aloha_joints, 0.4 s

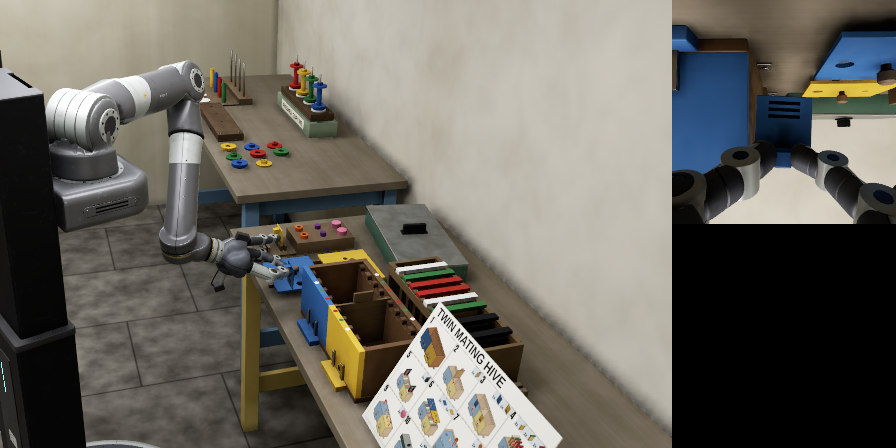R joints -32 87 -19 132 65 -103 -13, 506 -91 120, 88 -29 -39, 34 94 6, 8, tips 0 -18 175, 30 97 176, 0 14 178, -30 103 174. Torso joints 930. Base. Camera -535 -1441 1083, 60 67 -44, 76 -64 6
[-0.564, 1.525, -0.339, 2.311, 1.129, -1.800, -0.227, 0.05, 0.000, -0.018, 0.175, 0.030, 0.097, 0.176, 0.000, 0.014, 0.178, -0.030, 0.103, 0.174, 0.930, 0.000, 0.000, 0.000]

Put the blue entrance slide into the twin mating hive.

[-0.436, 1.678, -0.486, 2.309, 1.083, -1.989, 0.016, 0.00, 0.000, -0.005, 0.170, 0.030, 0.096, 0.176, 0.000, -0.006, 0.169, -0.030, 0.108, 0.170, 0.931, 0.000, 0.000, 0.000]
